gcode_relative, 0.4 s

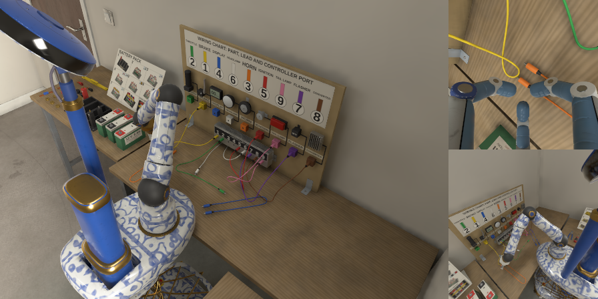R 409 359 86, 50 3 -87, -87 1 -50, 22, tips 0 -19 133, 16 9 132, -17 9 132. Base. Camera -415 -755 1236, 56 50 -66, 67 -74 1

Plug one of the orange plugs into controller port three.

G91 G1 X0.2 Y0.1 Z-7.4 A-0.2 B0.0 C0.2 S22.7
